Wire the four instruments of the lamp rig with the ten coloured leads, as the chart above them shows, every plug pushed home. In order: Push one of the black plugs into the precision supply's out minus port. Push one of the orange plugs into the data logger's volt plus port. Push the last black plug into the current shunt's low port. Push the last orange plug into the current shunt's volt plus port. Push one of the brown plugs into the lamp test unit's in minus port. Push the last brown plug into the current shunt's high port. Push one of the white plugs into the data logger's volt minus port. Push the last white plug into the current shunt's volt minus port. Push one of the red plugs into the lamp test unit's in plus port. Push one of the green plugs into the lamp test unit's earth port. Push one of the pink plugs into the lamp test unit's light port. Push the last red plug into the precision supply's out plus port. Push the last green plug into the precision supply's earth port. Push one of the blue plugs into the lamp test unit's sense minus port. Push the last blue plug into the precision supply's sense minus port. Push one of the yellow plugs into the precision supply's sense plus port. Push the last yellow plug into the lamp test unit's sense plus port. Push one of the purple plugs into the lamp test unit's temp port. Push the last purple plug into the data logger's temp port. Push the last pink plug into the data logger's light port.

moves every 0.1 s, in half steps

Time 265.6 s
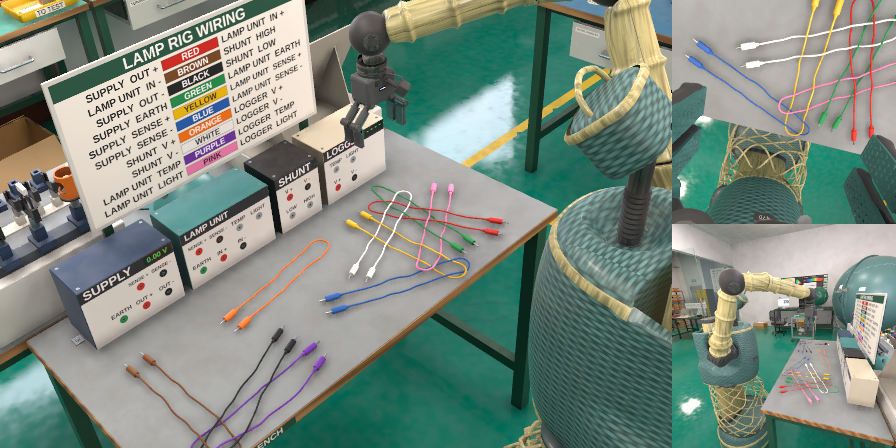C539 R500738618500600499575501566112e618663623

hold
B500500502
B499500508
B499500516
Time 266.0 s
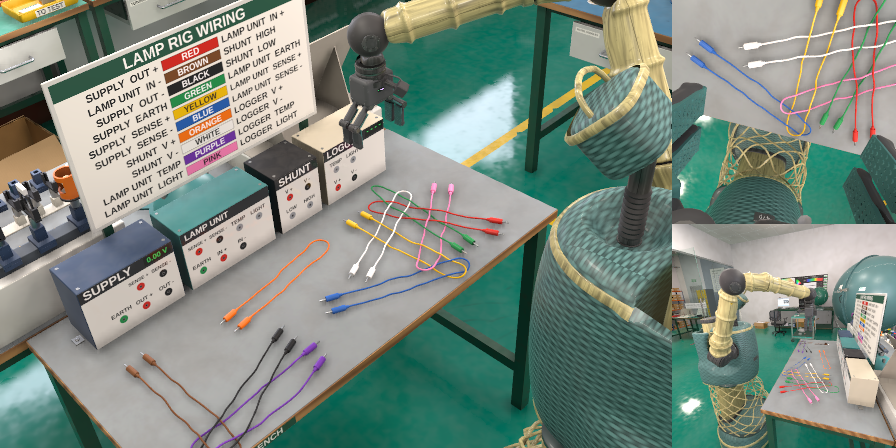C539 R499738616500600499574501567112e618663623

B499500524
R497500497 B498500531
B497500539
B497500546
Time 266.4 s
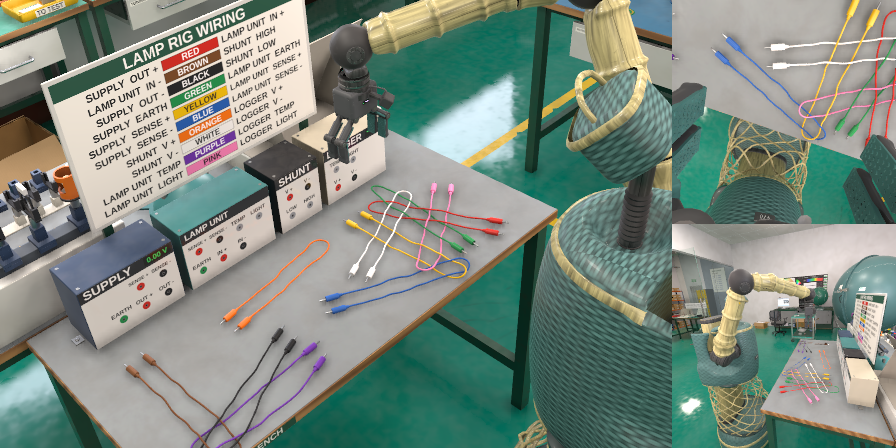C539 R489738603500600499567501575112e608663622

R499500499 B497500553
B496500559
R499500499 B495500565
B495500570
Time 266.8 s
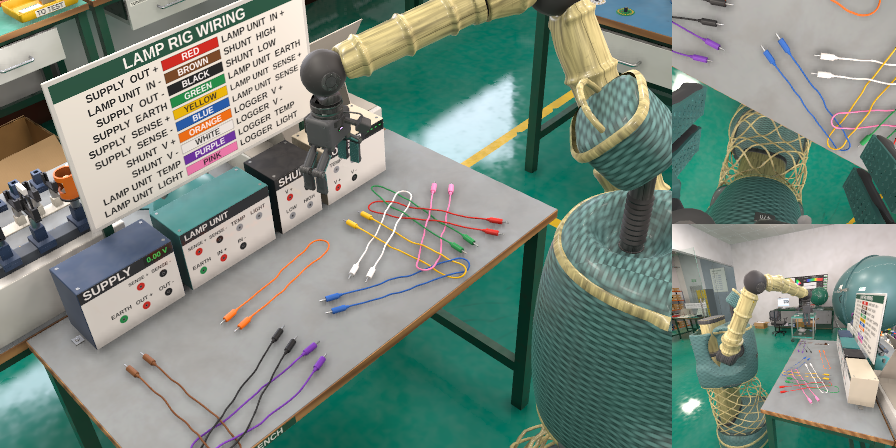C539 R475738577500600499552501585112e590663618

B495500573
R499500499 B495500577
B495500580
B495500583
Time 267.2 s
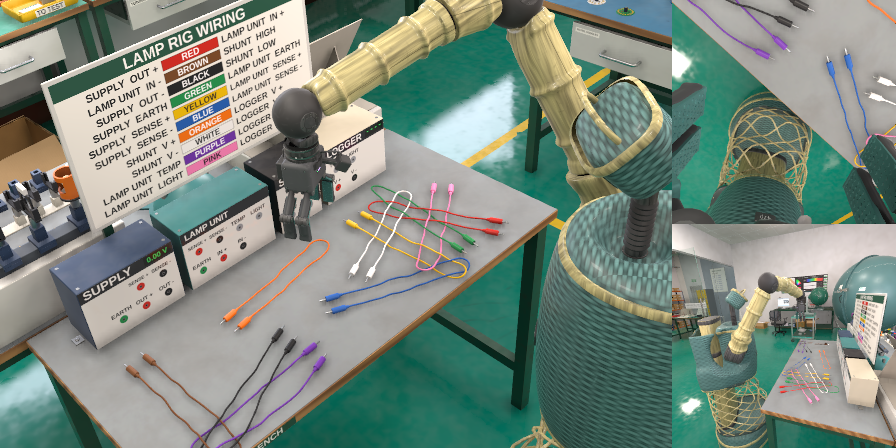C539 R465738541500600499531501595112e567663607

B494500584
B494500584
B494500584
B494500583
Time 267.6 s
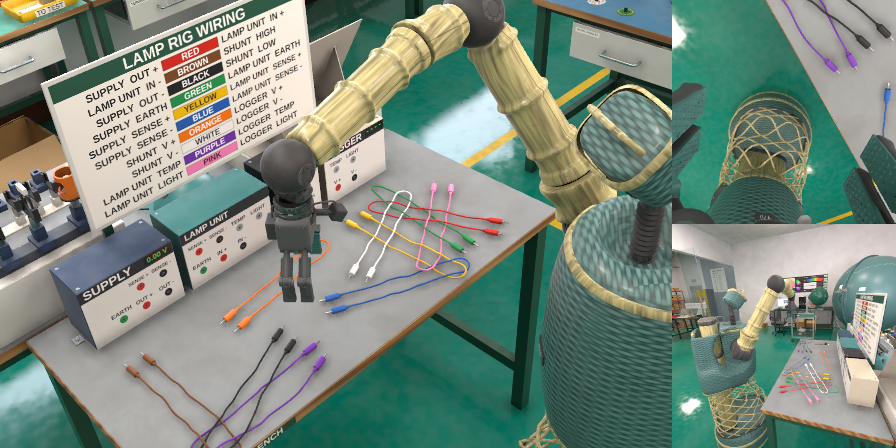C539 R464738500500600499506500600112e546663590

B495500581
B495500579
B495500575
B495500571
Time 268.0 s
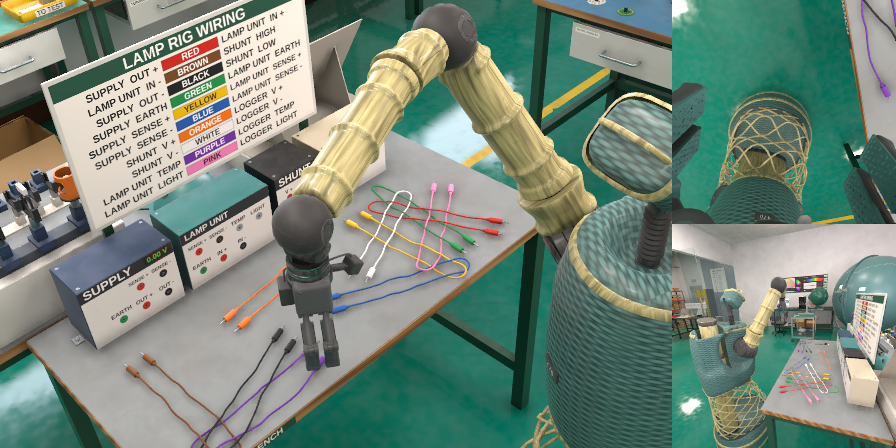C539 R472738464500600500483500599112e531663570

B495500566
B495500561
B496500555
B497500549
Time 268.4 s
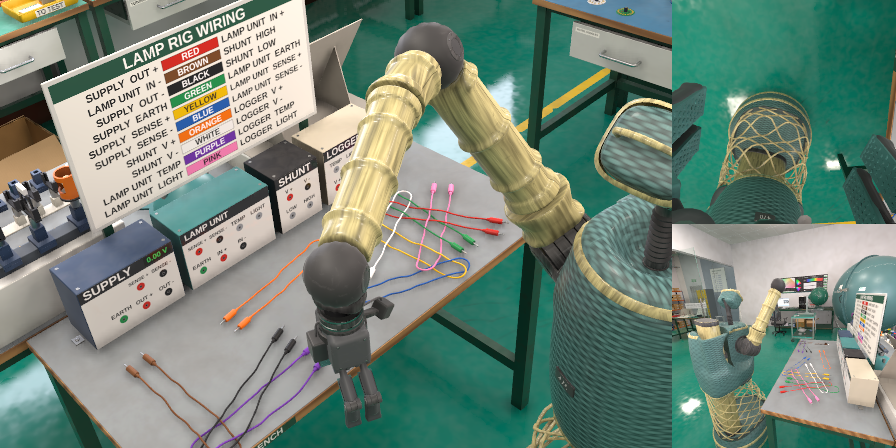C539 R484738438500600500466500594112e523663552

R499500501 B497500542
B497500534
R500500503 B498500526
R500500503 B499500519
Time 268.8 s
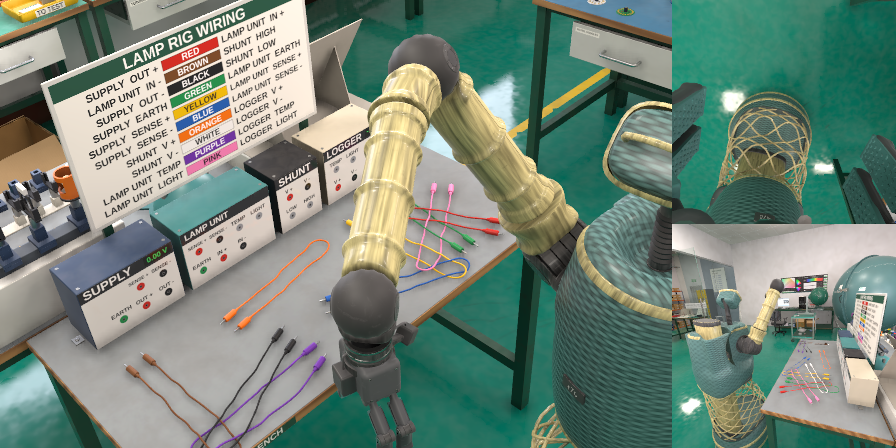C539 R492738426500600500457500590112e519663542

B499500511
hold
R501498501
hold
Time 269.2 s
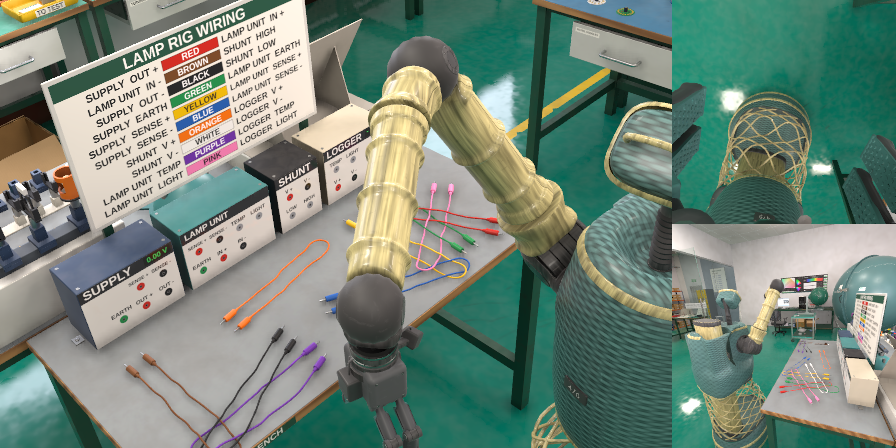C539 R493738424500600500456501590112e519663540

hold
hold
hold
R500496500
R500492500e500492500
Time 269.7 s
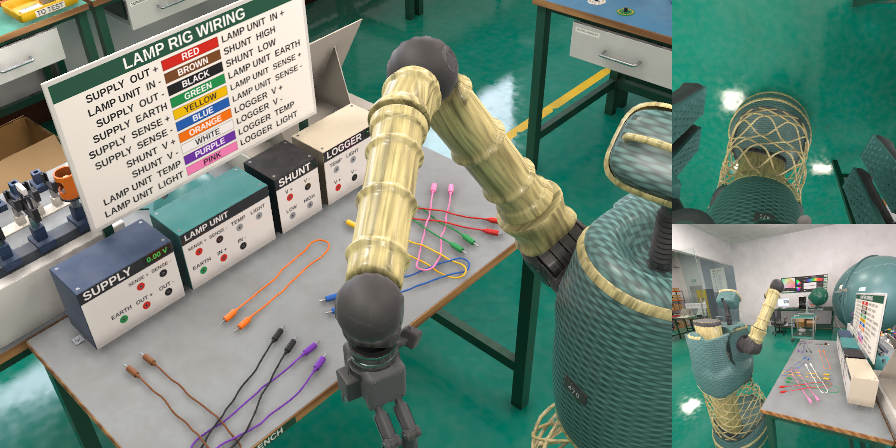C539 R493737425501600500456501590112e519663540

R500484500e500482500
R501476499e500474500
R501470499e500470500
R500464500e500464500
